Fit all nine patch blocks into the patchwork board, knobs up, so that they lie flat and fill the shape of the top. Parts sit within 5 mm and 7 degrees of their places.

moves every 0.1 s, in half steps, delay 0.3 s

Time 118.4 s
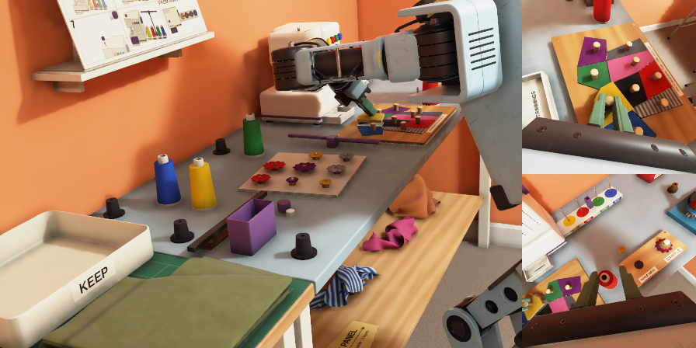C521 R624598738464577553583500556036e719569698 L565630691558575530545501411014e510575603

L500508500
L500512500
L499510501
L500506500
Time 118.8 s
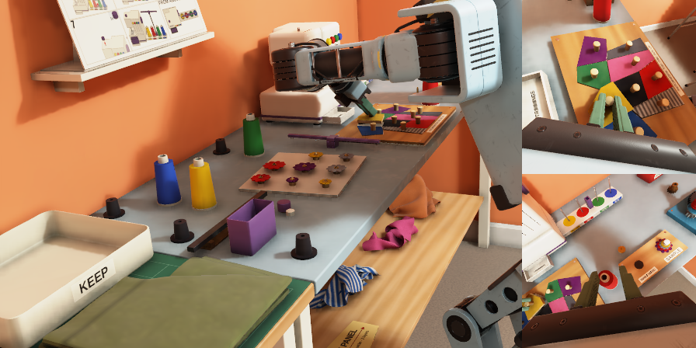C521 R624598738464577553583500556036e719569698 L565631691558575530545501411014e510576603

L500504500
L500504500
L500506500
L500508500
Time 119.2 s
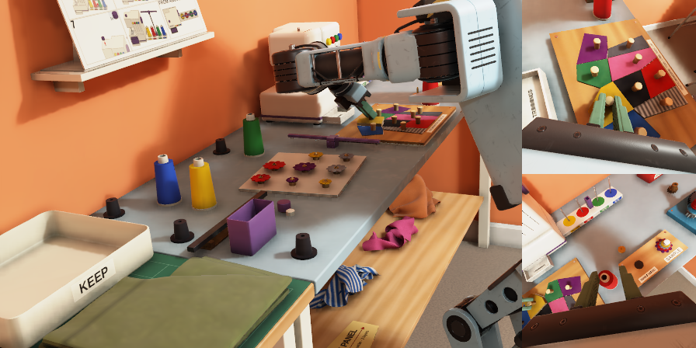C521 R624598738464577553583500556036e719569698 L565633692558575530545501411014e511577603

L500510500
L500508500
hold
hold
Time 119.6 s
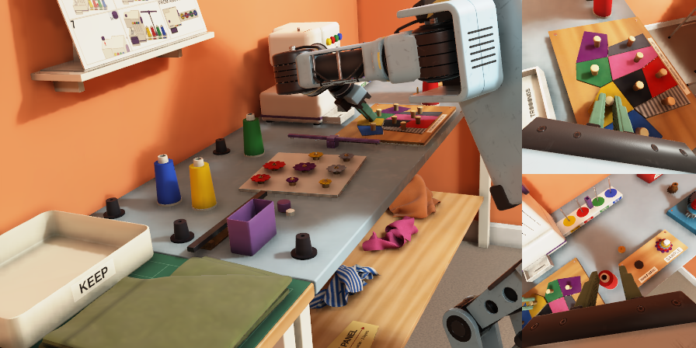C521 R624598738464577553583500556036e719569698 L565635692558575530545501411014e511578603

L501502499500500500522
hold
L500502500
hold
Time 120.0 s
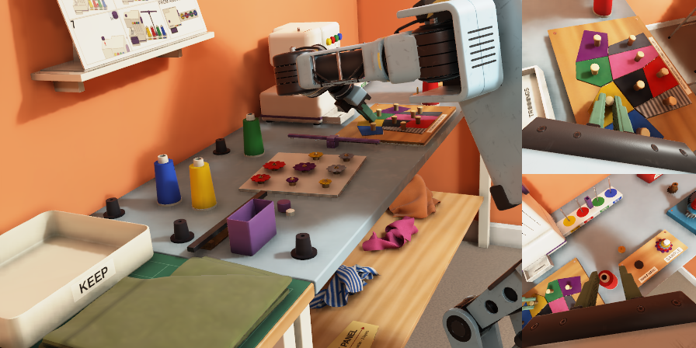C521 R624598738464577553583500556036e719569698 L565635692559575530545500411015e511578603

L500494500e499486504
L500480500e497480503
L500462500
L496446499
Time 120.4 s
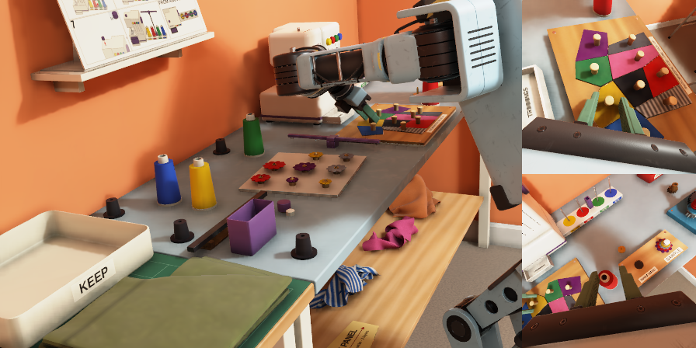C521 R624598738464577553583500556036e719569698 L565635691559575530545500411036e511577603

L484434493
L463422483
L448424473
L446432471
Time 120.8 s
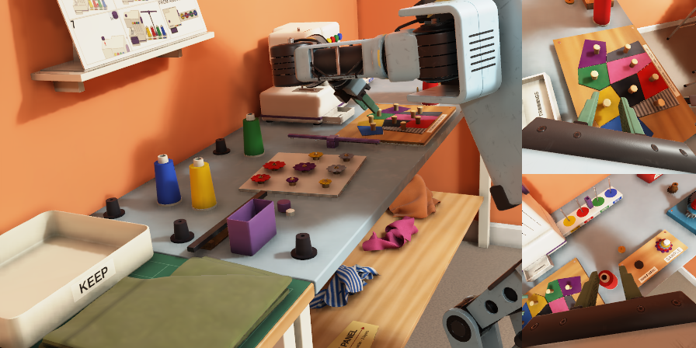C521 R624598738464577553583500556036e719569698 L564624691559575530545501411036e509571602

L455444477
L463458483
L475474489
L489488494497500500500
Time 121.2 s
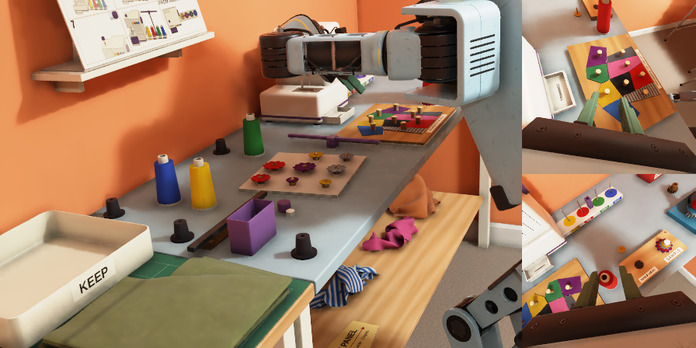C521 R624598737464577553583500556036e719569698 L553609685559575530545501411036e503564594

hold
L500500500500500500500
hold
hold
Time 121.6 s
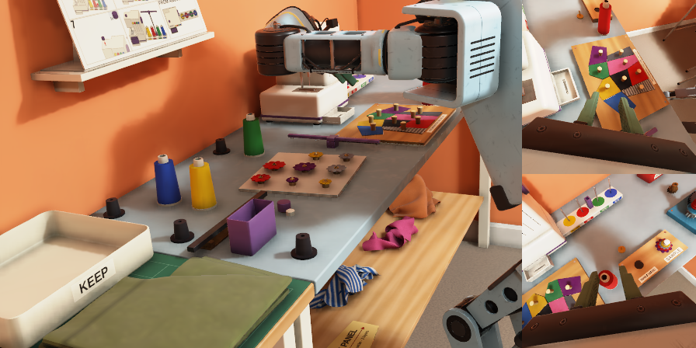C521 R624598738464577553583500556036e719569698 L550605684559576529545500411036e502563592

hold
hold
hold
hold
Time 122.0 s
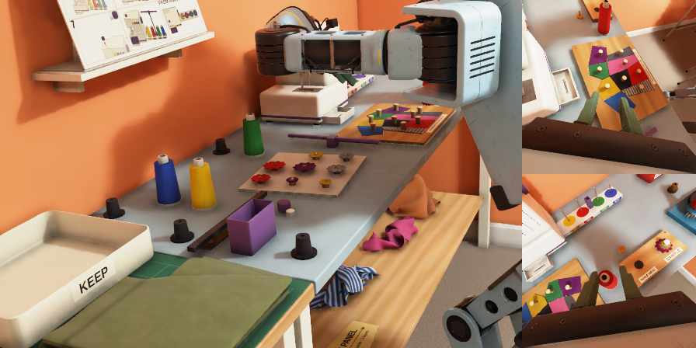C521 R624598738464577553583500556036e719569698 L550605684559575530545500411036e502563592

hold
hold
hold
hold
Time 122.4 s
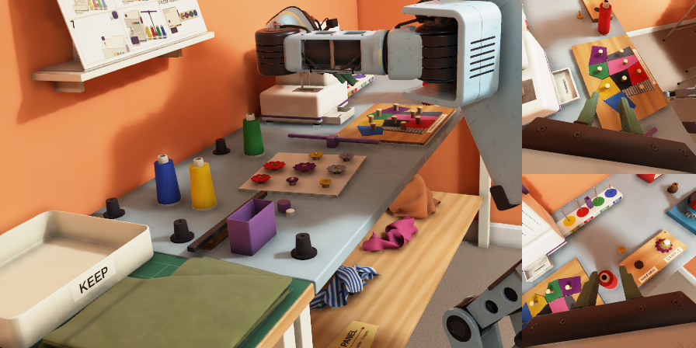C521 R624598738464577553583500556036e719569698 L550605684559575530545500411036e502563592

hold
hold
hold
hold
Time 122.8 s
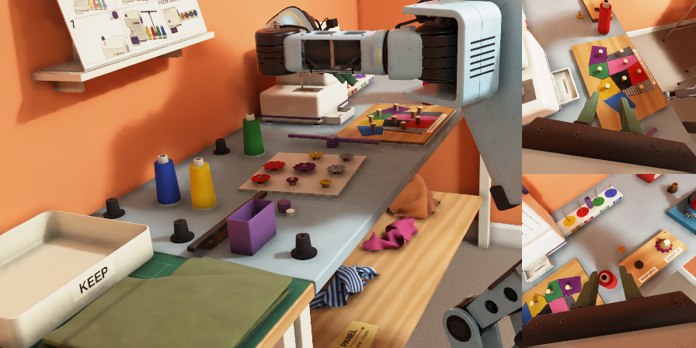C521 R624598738464577553583500556036e719569698 L550605684559575530545500411036e502563592

done
